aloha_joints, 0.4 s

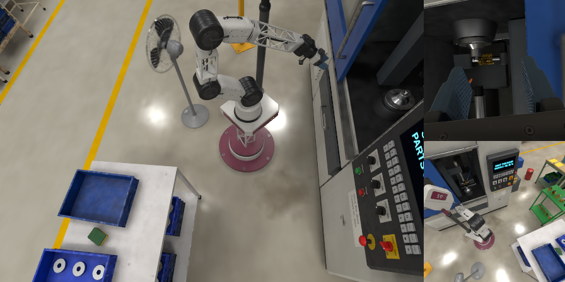R joints -71 -51 51 123 -76 30 92, 252 406 203, 66 46 -59, -62 78 -8, 58. Camera 729 -651 1305, -42 17 -89, 61 78 -14
[-1.247, -0.883, 0.898, 2.154, -1.330, 0.520, 1.602, 0.62]

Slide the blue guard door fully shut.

[-1.360, -0.852, 1.042, 1.976, -1.407, 0.475, 1.734, 0.62]
